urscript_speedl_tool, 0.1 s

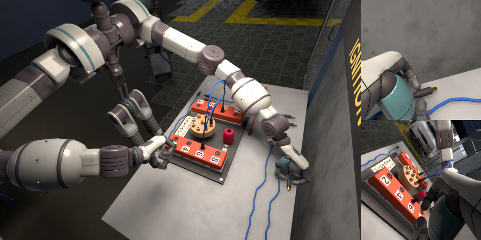R -121 616 404, 46 89 0, 45 -23 86, 6, tips 24 39 133, 26 77 135, 8 54 93. L 364 806 365, -24 88 -41, -86 0 51, 13, tips 25 -34 133, 26 -80 135, 9 -54 92. Base. Camera 807, -10 70 70, 99 14 0

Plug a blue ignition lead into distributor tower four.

speedl(in_tool([0.000, 0.000, 0.000, 0.00, 0.00, 0.00]), a=5) # right
rq_move(243) # right
set_thumb([0.000, 0.000, 0.000]) # right
set_index([0.000, 0.000, 0.000]) # right
set_middle([0.000, 0.000, 0.000]) # right
speedl(in_tool([-0.002, 0.000, -0.009, 0.00, 0.00, 0.00]), a=5) # left
rq_move(231) # left
set_thumb([0.000, 0.000, 0.000]) # left
set_index([0.000, 0.000, 0.000]) # left
set_middle([0.000, 0.000, 0.000]) # left
set_base([0.000, 0.000, 0.00])
